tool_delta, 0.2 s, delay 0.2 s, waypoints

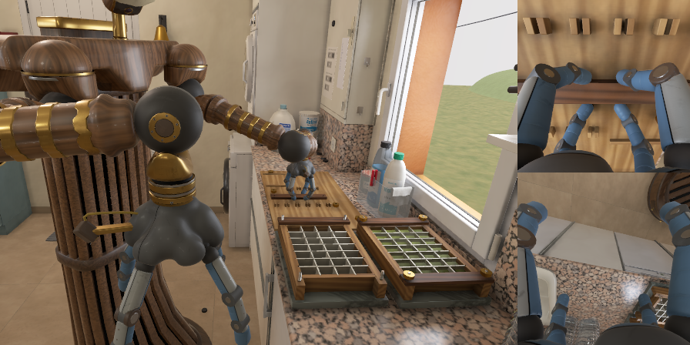R -105 374 411, 0 100 0, 45 0 89, 195, tips 0 -110 179, 109 0 179, 0 109 179, -109 0 179. L 219 667 1494, 0 100 0, -64 0 -77, 59, tips 0 39 179, 39 1 178, -1 -40 178, -40 -1 178. Base. Camera 697, 1 35 94, 100 -4 0

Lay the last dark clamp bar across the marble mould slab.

R500500500500500500500r500500500 L500500497500500500483t500495499i493499498m501507498r508501498 B500500500
